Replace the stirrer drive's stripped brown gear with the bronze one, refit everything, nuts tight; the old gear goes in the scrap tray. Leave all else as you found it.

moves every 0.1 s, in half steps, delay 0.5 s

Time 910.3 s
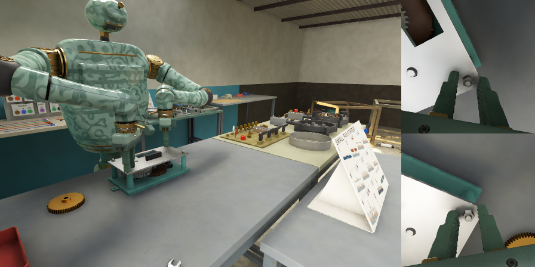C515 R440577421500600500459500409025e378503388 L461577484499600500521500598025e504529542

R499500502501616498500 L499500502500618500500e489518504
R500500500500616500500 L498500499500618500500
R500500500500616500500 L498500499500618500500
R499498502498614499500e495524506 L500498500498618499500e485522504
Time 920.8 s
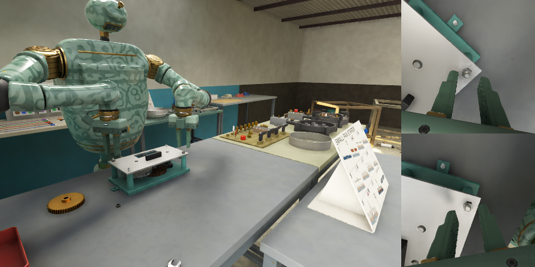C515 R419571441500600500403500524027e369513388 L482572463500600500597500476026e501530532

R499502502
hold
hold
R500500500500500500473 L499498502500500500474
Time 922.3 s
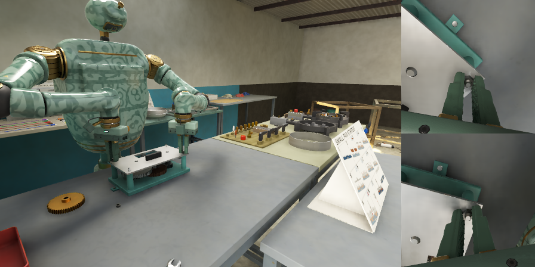C515 R419578441500600500402500522011e369515389 L481578463500600500598500478011e499533533

R502498501500386500500e521454499 L500498500500386500500
R502498501499386502500 L500498500499386502500
R502498501499386502500 L500498500499386502500e506488501
R502498501499386502500 L500498500499386502500
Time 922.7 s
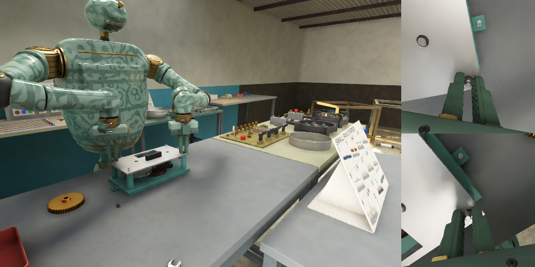C515 R419578441500600500416500446011e372507387 L481578463500600500585500553011e501530533

R502498501499386502500 L500498500497386501500
R502498501499384502500 L500498500497386501500
R504498502499386502500 L500498500498388499500
R504496502497386501500 L500498500498386499500e504490500
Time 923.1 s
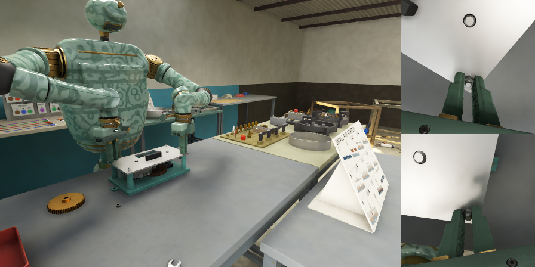C515 R419578441500600500483500401011e376498387 L481578463500600500518500598011e503526533

R504496502498386499500 L500498500498386499500
R504496502498384499500 L500498500498386499500
R504496502498386499500e531452519 L499498502498388499500
R504496502498386499500e524466516 L499498502498386499500
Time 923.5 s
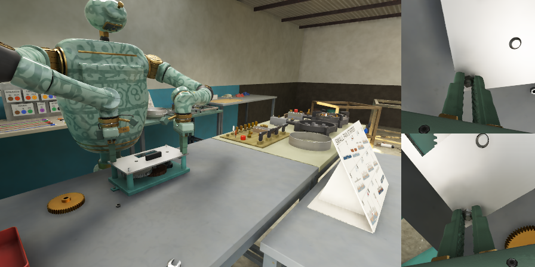C515 R419578441500600501560501420011e380491388 L481578463500600501441499581011e505523532

R504496502498386499500e512482508 L499498502498386499500
R504496502498384499500e508494506 L497498501498386499500
R504496502498388499500e502500501 L497498501498388499500
R504496502498386499500e502500501 L497498501498386499500
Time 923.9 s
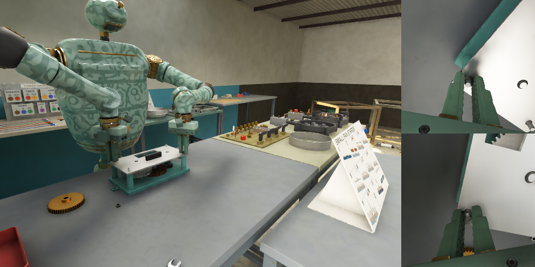C515 R419578441500600501600500500011e385482391 L482578463500600501400500502011e506520532

R504496502498388499500e504496502 L497498501498388499500
R504496502498394499500e502500501 L497498501498396499500
R502496501498432499500 L497498501498432499500
R502496501498472499514 L497498501498472499514
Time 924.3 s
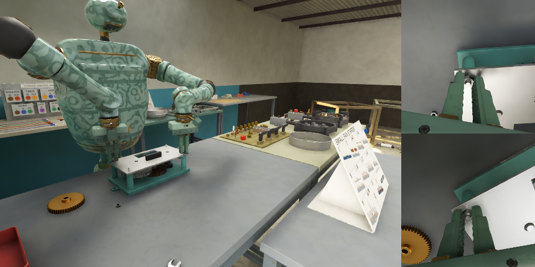C515 R419578441500600501575500566011e387480391 L482578463500600501424500435011e507517531

hold
hold
R499500502
R499500502500508500500 L500500500500510500500
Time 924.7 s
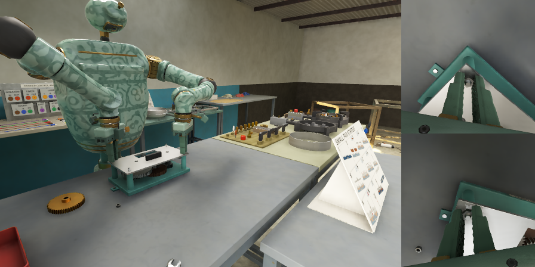C515 R419578441500600501505499600011e387480391 L482578463500600500493500400011e507515531

R499500502500548500500 L500500500500550500500
R500500500500592500500 L500500500500592500500
R498500499501616498500 L500500500501614498500
R498500499501620498500 L500500500501620498500e495520502
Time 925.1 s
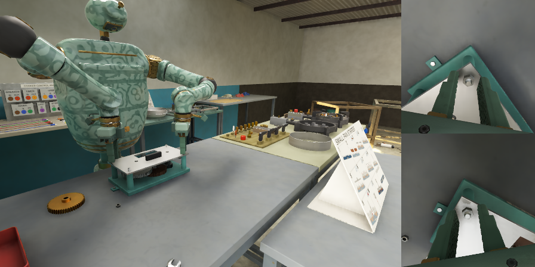C515 R419577441500600500503500600025e387479392 L481577463500600500495500400025e507514531

R497500501500622500500 L500498500500622500500
R499500502500622500500 L499500502500622500500
R500500500500622500500 L502500501501620498500
R500502500501620498500 L500500500501620498500
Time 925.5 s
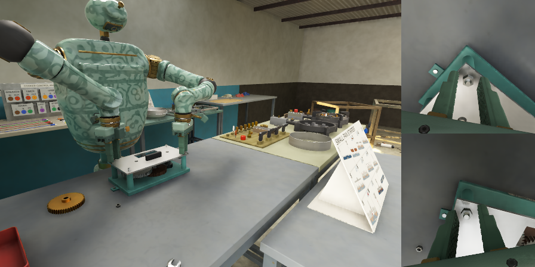C515 R419577441500600500545500589025e384485389 L481578463500600500453500412025e507516531

R500500500499620497500 L500498500500622500500e492520503
R497500501498620499500 L499500502500622500500
R499500502500620500500 L499500502500620500500
R500500500501620498500 L499500502501620498500
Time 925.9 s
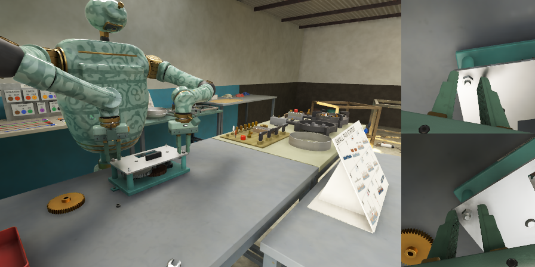C515 R419577441500600500598500522025e379494387 L482578463500600500402500480025e506520532

R498500499501622498500 L500498500501620498500
R497500501500620500500 L500500500500620500500e490520502
R499500502500622500500 L500500500500622500500
R499500502498620499500 L500500500500622500500
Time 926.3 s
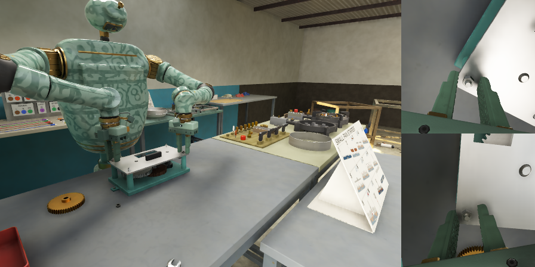C515 R419577441500600500573500431025e375503387 L482578463500600500429500570025e505523532

R500500500498618499500 L500498500500620500500
R500500500498620499500 L497498501500620500500e490520502
R500500500500622500500 L499500502498622499500
R499500502500620500500e489524508 L499500502498622499500
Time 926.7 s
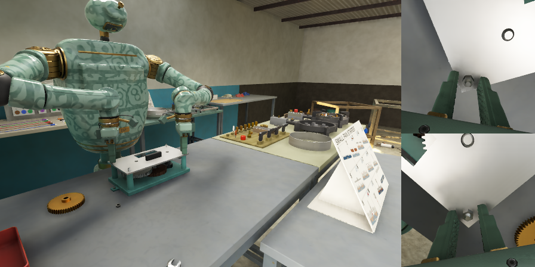C515 R419577441500600501504501400025e370512388 L482578463500600500497500600025e503527533

R499500502498620499500e499504502 L500500500501620498500
R500498500498620499500e503494499 L500500500501620498500
R500498500499620497500e501496498 L500500500500620500500
R500498500501612498475 L500498500500612500475
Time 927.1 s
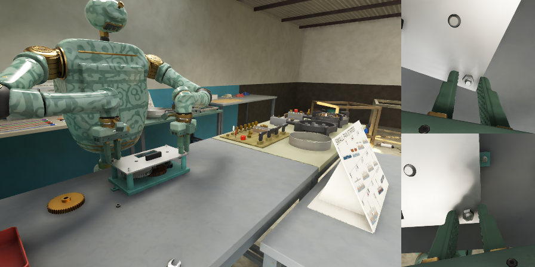C515 R419577441500600500420500441025e367520390 L481578463500600500582500558025e501530533

R499500502500574500500 L499498502500574500500
L499498502500530500500
R500500500500504500500
hold
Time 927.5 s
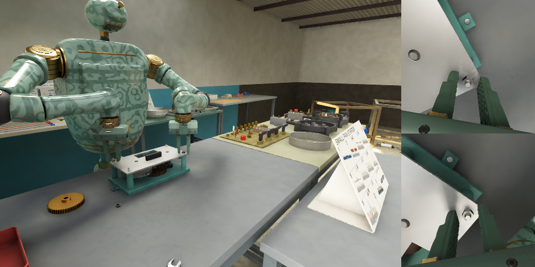C515 R419577441500600500401500512025e367521390 L482578463500600500599500486025e499534533

hold
R500500500500452500500 L500498500500450500500e503498499
R500500500499402502500 L500498500500402500500
R500500500499380502500 L500498500500380500500
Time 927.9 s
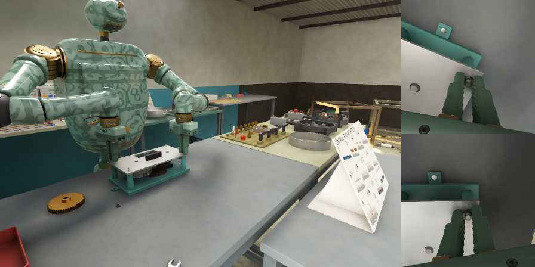C515 R419577441500600500415500553012e366523391 L481578463500600500583500445011e498535533

R500500500499380502500 L500498500500380500500
R500500500499378502500e522452491 L500498500500378500500e509484500
R500500500499378502500 L500498500500378500500
R502500501497380501500 L500498500500380500500
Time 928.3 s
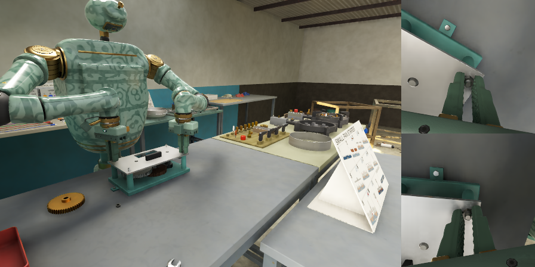C515 R419577441500600500402500522012e367520390 L481578463500600500597500476011e499534533

R502500501498378499500 L500498500500378500500
R502500501498378499500 L500498500500378500500e509486500
R502500501500380500500 L500498500498380499500
R502500501498378499500 L500498500498378499500
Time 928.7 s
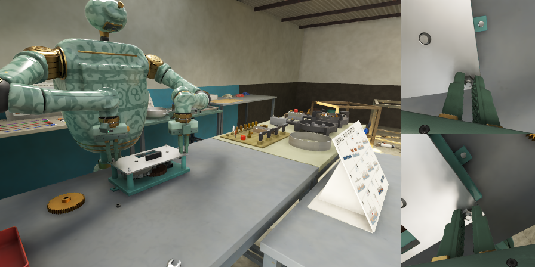C515 R419577441500600501427501432012e370511388 L481578463500600500575500567011e501530533

R502500501498380499500 L500498500498380499500
R502500501500378500500 L500498500498380499500
R504500502500378500500e528452507 L500498500498380499500e504488500
R504500502500378500500 L500498500498378499500
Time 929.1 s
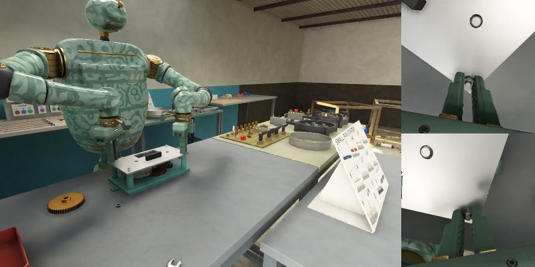C515 R419577441500600500506500400012e374502387 L481577463500600501496499600011e503527532

R504498502500378500500 L500498500498378499500
R504498502498380499500 L500498500498380499500
R503498504498378499500 L500498500500378500500
R503498504500378500500 L500498500500378500500
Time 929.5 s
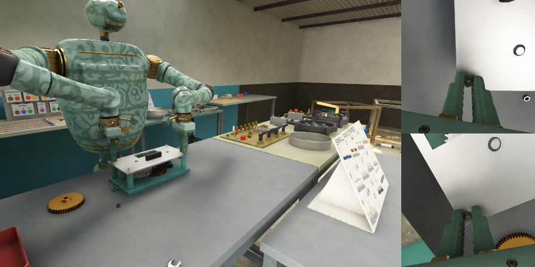C515 R419577441500600500573500432012e379493387 L481577463500600501429499570011e505523532

R503498504500378500500 L500498500500380500500e504490500
R503498504500378500500e518478513 L500498500500380500500
R503498504498378499500e505494503 L500498500500380500500
R501498503498380499500e502504501 L500498500500380500500
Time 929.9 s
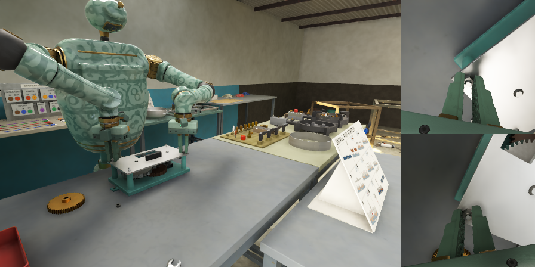C515 R419577441500600500599500512012e384485389 L482577463500600500401500490011e506519532

R502498501498388499500 L500498500500388500500
R502498501498428499500 L499498502500426500500
R502498501498472499513e506498505 L500498500500470500514
hold
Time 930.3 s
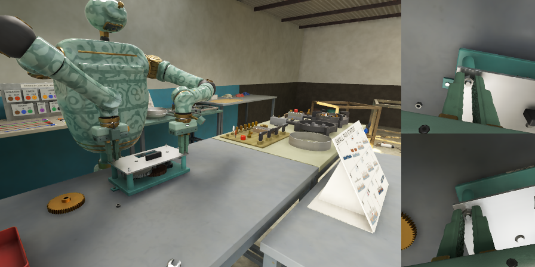C515 R419577441500600501545500589011e387479391 L482577463500600500452500412011e507517531

hold
R499500502 L499500502
R499500502500508500500 L499500502500508500500
R499500502500548500500 L499500502500550500500
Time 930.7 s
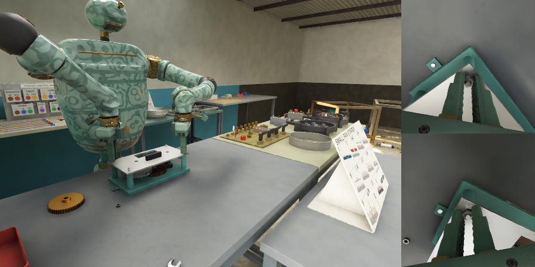C515 R419577441500600501503499600021e387478392 L482577463500600500495500400017e508514531

R500500500500592500500 L500500500498594499500
R500500500500616500500 L498500499500616500500
R500500500500622500500 L497500501500620500500
R498500499500622500500 L500498500500622500500e494520504
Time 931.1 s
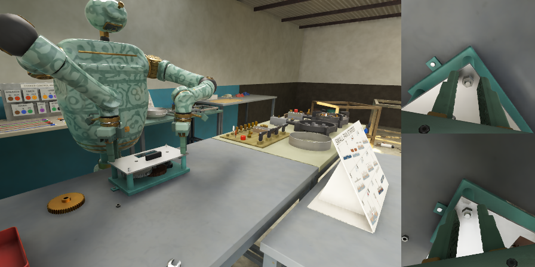C515 R419577441500600500505500600024e387478392 L482577463500600500493500400025e508514531

R497500501501622498500 L501500503501622498500
R499500502499622497500 L500500500501622498500
R500500500498620499500 L498500499500620500500
R500500500500620500500 L500500500500622500500
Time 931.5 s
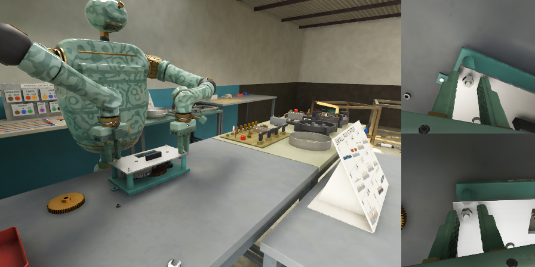C515 R419577441500600500572500570024e383486389 L481577463500600500427500432025e507517531

R499500502501620498500 L499500502500622500500e491520505
R497500501501620498500 L499500502501620498500
R497500501500620500500 L500498500499620497500
R498500499500622500500 L500498500500622500500
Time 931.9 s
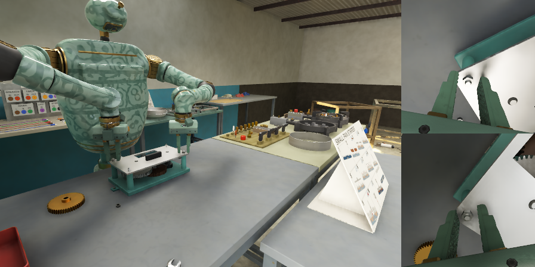C515 R419577441500600500599500490024e379495387 L481577463500600500401500512025e506520532

R500500500498620499500 L499500502500620500500e492520503
R500500500498620499500 L500500500500620500500
R499500502498620499500 L500500500500620500500
R499500502501622498500 L500498500501622498500
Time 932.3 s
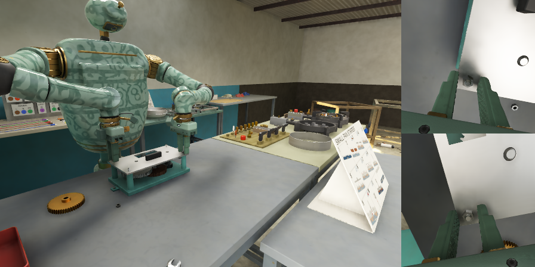C515 R419577441500600500556501417024e374504387 L482577463500600500446500584025e504524532

R499500502501622498500 L499500502500622500500e490520502
R498500499500622500500 L499500502500622500500
R500500500498620499500e491526509 L500500500500620500500
R499500502498620499500e497512505 L500498500498620499500
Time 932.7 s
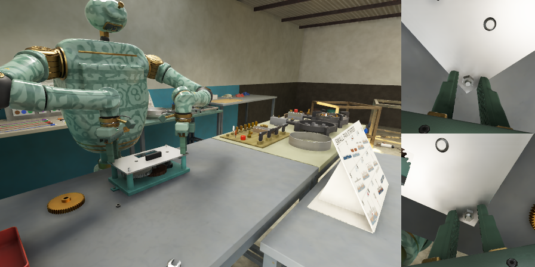C515 R419577441500600500463500407024e370512388 L482577463500600500539500592025e503527533

R499500502500620500500e501504503 L500498500498620499500
R499500502500620500500e500504500 L499500502501622498500
R500498500500612500475e500500500 L498500499501612498475
R500498500500574500500 L498500499500574500500
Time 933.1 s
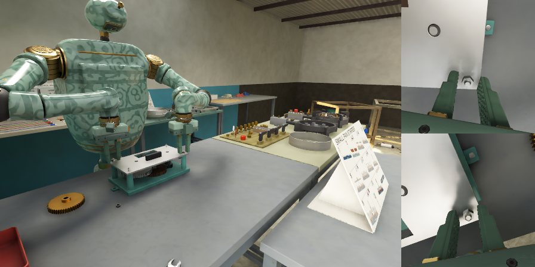C515 R419577441500600500408500460024e367520390 L482577463500600501592500538025e501531533

hold
L502500501500504500500
hold
hold
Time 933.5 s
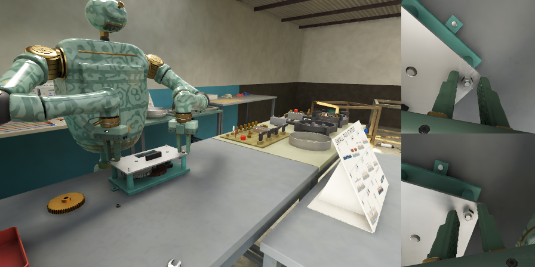C515 R419577441500600500409500542018e367521390 L481577463500600500590500456013e498534533

R500500500500452500500 L502500501500450500500
R500500500500404500500 L500498500500402500500e509488500
R500498500500380500500 L500498500500380500500
R500498500500378500500 L500498500500380500500
R500498500500378500500 L500498500500380500500
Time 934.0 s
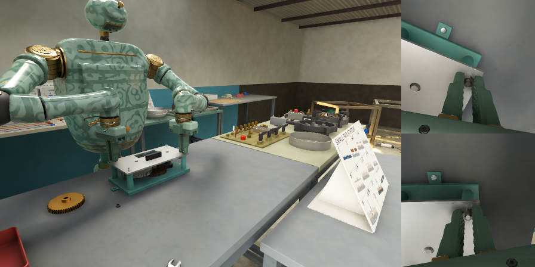C515 R419577441500600500415500553012e367521391 L481577463500600500583500445012e498535533

R502498501500380500500e520454492 L500498500500380500500e508486502
R502498501500380500500 L500498500500380500500
R502498501500380500500 L500498500498380499500
R502498501500378500500 L500498500497378501500
